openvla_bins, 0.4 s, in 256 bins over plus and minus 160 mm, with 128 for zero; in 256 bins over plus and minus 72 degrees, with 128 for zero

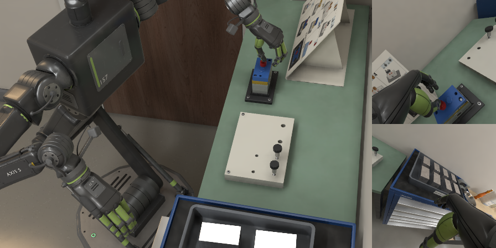R -175 217 1306, 10 66 74, 82 37 -44, 96, tips 15 -12 123, 21 106 124, 4 106 125, -13 107 122, -28 104 102. L 267 -205 1734, 12 66 74, -90 -24 36, 22, tips 14 -30 123, 24 -67 126, 6 -67 125, -10 -40 66, -21 -39 59. Base. Camera 1302, -10 -66 -74

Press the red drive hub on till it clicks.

127 128 128 128 128 128 255 128 128 128 128 128 128 128 128 128 128 128 128 128 128 128 128 132 132 128 128 128 75 128 130 129 128 128 128 128 128 128 128 128 128 128 128 128 128 128 128
